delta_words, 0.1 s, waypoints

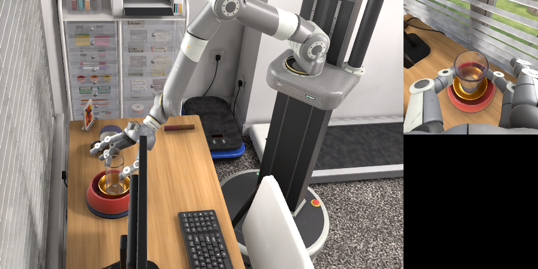R -187 1155 1205, -57 57 -59, -72 0 70, 56, tips 0 -41 175, 30 94 176, 0 38 178, -30 96 176. Camera 1310, 6 63 77, 100 -9 0

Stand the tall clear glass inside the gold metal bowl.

R left 1 down 2 away 1 tipaway 0 close 14t500527492i500500500m500459485r500501500
